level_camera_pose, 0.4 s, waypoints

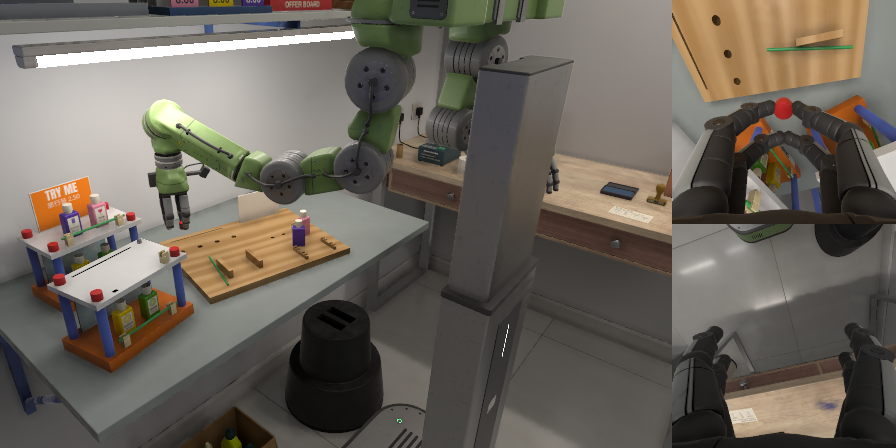R 643 551 1479, 0 100 0, -59 0 80, 126, tips 18 -74 147, 18 74 147, -18 74 147, -18 -74 147. L -376 524 1069, -2 100 1, 45 2 -89, 14, tips 19 14 146, 18 -16 146, -18 -5 142, -18 6 142. Base. Camera 677, 1 44 90, 100 -2 0
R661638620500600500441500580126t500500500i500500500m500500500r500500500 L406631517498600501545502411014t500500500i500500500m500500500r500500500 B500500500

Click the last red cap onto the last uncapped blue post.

R661638620500600500440500580126 L393620496500600501530501405000t500482492i500525488m500515492r500485492
